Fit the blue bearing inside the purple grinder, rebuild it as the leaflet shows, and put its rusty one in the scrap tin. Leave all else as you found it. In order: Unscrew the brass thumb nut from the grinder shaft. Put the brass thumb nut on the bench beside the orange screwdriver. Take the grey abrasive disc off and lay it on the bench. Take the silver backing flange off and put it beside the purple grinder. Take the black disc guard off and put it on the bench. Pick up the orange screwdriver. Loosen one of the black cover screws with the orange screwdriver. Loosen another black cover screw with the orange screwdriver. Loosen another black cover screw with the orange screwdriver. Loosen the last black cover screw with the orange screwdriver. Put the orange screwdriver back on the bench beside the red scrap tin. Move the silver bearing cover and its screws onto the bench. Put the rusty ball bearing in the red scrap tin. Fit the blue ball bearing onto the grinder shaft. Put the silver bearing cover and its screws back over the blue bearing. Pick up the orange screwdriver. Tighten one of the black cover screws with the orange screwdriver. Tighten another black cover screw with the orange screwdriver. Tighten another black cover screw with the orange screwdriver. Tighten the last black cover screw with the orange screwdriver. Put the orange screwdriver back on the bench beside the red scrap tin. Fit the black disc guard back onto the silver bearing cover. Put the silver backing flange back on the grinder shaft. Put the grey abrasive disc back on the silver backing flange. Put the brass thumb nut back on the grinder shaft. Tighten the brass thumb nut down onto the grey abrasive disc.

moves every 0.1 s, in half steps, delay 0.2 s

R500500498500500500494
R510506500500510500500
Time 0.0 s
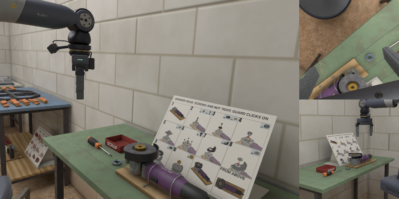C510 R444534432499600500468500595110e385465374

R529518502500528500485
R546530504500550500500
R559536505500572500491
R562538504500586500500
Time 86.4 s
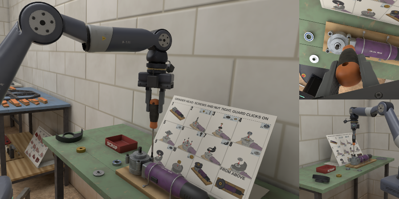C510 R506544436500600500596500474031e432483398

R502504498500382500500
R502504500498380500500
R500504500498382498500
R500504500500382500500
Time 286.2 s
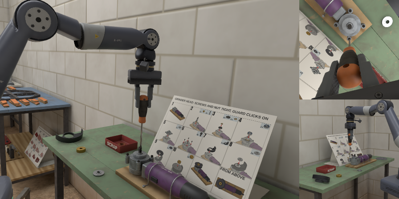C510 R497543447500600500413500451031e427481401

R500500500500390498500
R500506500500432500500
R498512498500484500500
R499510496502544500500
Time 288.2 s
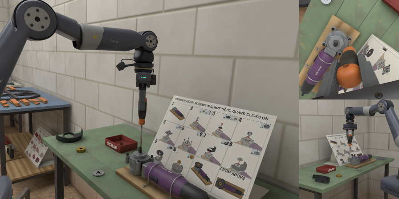C510 R495545448500600500517500599031e425480401

R502504500502620502500
R502504500502620500500
R500504500500618500500
R502504500500618500500
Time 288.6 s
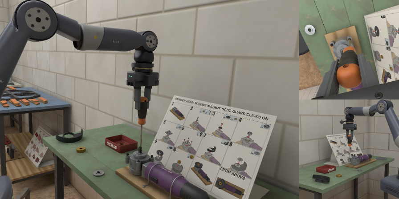C510 R496545448500600500592500540031e426481402

R502504498502612502500
R502504498502570502500
R500504498500528500500
hold
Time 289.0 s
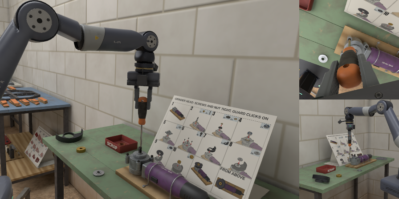C510 R496545448500600500596500472031e427481402

hold
R500496498
R500488498500494500500
R497486497500452500500
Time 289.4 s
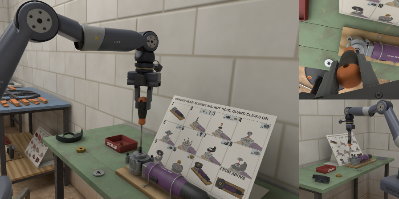C510 R497544449500600500595500467031e427481402

R495492497500408500500
R495498497500388500500
R495498497500384500500
R495498495498384500500
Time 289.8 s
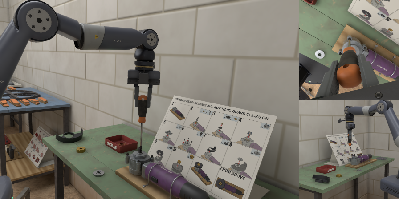C510 R496543448500600500594500534031e426481402

R497498495498384500500
R497498495500384500500
R499498494500384500500
R499498494498384500500
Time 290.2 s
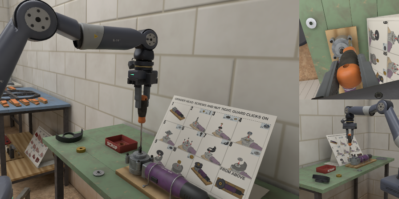C510 R495543448500600500533500594031e426481401

R499498494498384500500
R501498496500386500500
R501498496500384500500
R501498496500380500500
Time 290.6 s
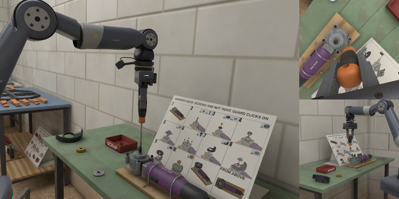C510 R496543447500600500459500591031e426480401

R501498496500382500500
R503498495500382498500
R502498498498384498500
R502498500498382498500
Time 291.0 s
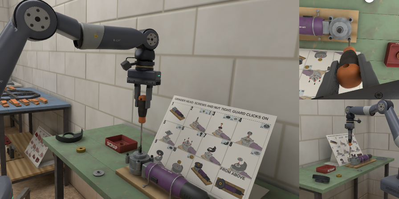C510 R496543447500600500401500515031e426481401

R502498500500384500500
R502498500500384500500
R500498500500382500500
R500498502500382500500
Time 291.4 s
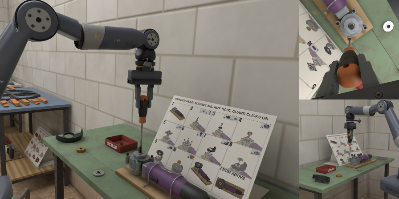C510 R497543447500600500419500442031e427481401

R500498502500392498500
R498506500500432498500
R498514498500484500500
R499510496500546500500
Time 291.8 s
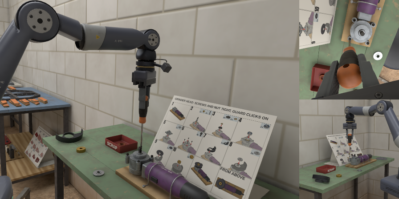C510 R497544448500600500478500402031e427481401

R499506494502594500500
R499504494502612500500
R497504495502618502500
R497504497502620500500
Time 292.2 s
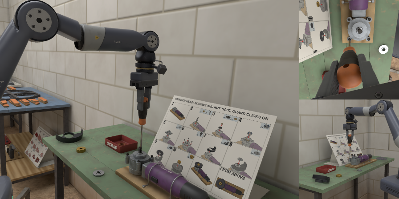C510 R497545447500600500423500436031e427481401

R495504497500620500500
R496504499500620500500
R495504497502620500500
R495504497502620500500
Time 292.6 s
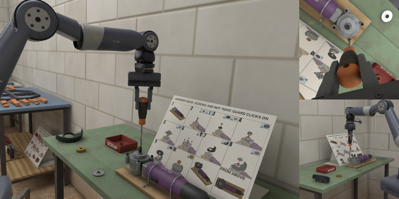C510 R496545447500600500400500508031e426481401

R498504498502618502500
R498504500502618502500
R498504500500620500500
R496504501500620500500
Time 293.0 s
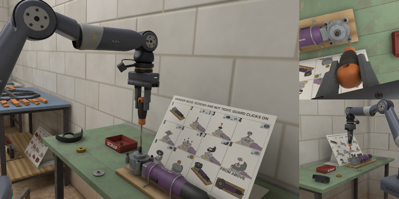C510 R496545447500600500453500588031e426480401

R498504500502618500500
R500504500502620500500
R500504502502618502500
R500504502500620500500
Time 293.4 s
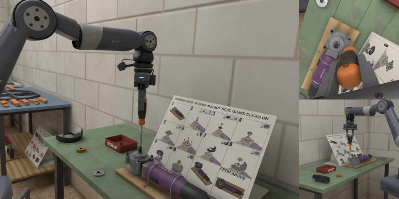C510 R495545448500600500527500596031e426481401

R500504502500620500500
R502504500502620500500
R502504498502622500500
R502504498502620500500
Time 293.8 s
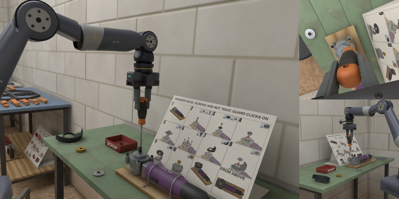C510 R496545448500600500592500540031e426481402

R502502498500610502500
R502496498500570502500
R500488498500518500500
R497486497500456500500
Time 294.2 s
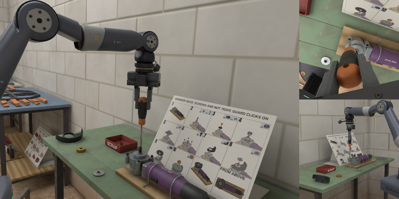C510 R497545449500600500595500468031e427481402

R495492497500408500500
R495498497500388500500
R495498497500384500500
R497498497500386500500
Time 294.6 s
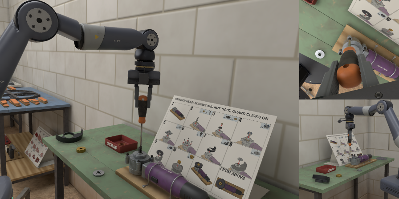C510 R496543448500600500597500524031e426481402

R497498495498384500500
R497498495498382500500
R497498495500384500500
R499498494500382500500
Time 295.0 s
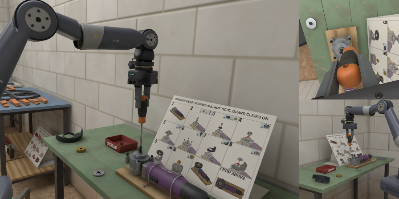C510 R495543448500600500544500590031e426481401

R499498494500384500500
R501498494498386500500
R501498494498382498500
R501498496500384500500
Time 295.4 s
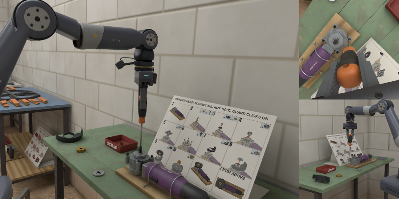C510 R496543447500600500458500591031e426481401

R502498498500382500500
R503498497500384500500
R502498498500382500500
R502498498500384498500
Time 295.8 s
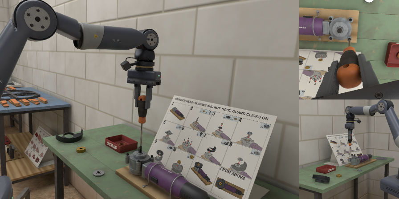C510 R496543447500600500403500525031e426481401

R502498500500384498500
R502498500498382500500
R500498502498384500500
R500498502500382500500
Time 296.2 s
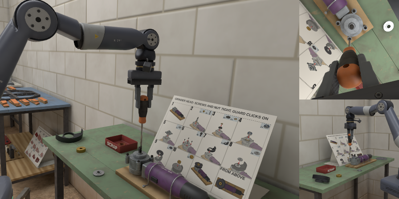C510 R497543447500600500418500442031e427481401

R500498500500390500500
R500498498500432500500
hold
hold
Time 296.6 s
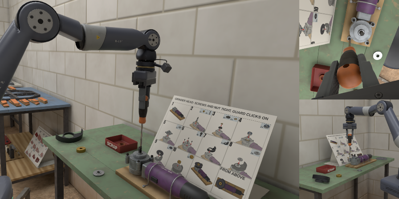C510 R497543448500600500480500402031e427482402

hold
R498506498500504500500
R498514498502514500500
R497510497502540498500
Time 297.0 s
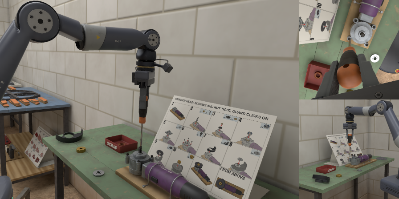C510 R497544448500600500477500403031e427482402

R497504497502566500500
R499504496500584500500
R499504496500590502500
R497504497502592500500
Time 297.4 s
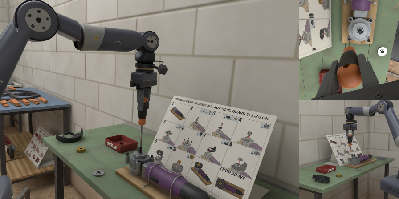C510 R497545447500600500439500421031e427481401

R495504497502594500500
R497504497500594500500
R497504497500592502500
R497504497502592502500
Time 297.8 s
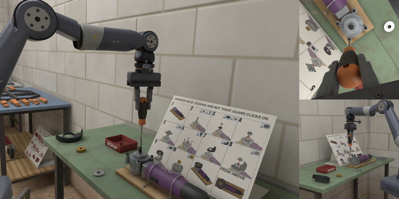C510 R496545447500600500401500486031e426481401

R496504499500594500500
R496504499500592500500
R496504499500594502500
R498504498502592502500
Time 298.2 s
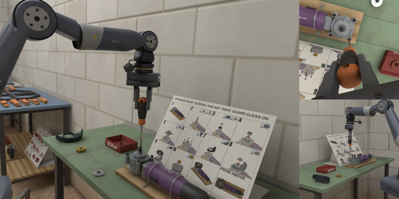C510 R496545447501600500414501552031e426480401

R498504500502594502500
R498504500500594502500
R498504500500592502500
R498504498502572500500
